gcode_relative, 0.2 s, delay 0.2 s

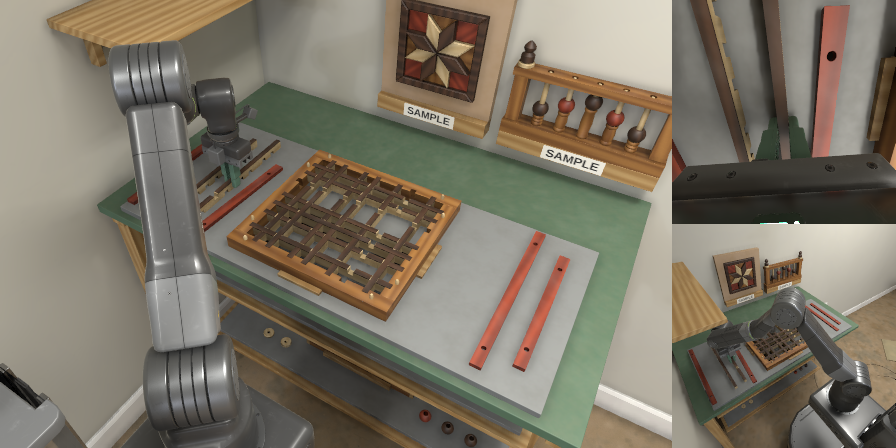R 549 358 852, 0 0 -100, 0 -100 0, 11. Base. Camera -165 -384 1661, 61 39 -69, 53 -85 -1

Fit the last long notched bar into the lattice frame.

G91 G1 X6.1 Y-24.6 Z26.5 A-0.1 B0.1 C6.6 S0.2
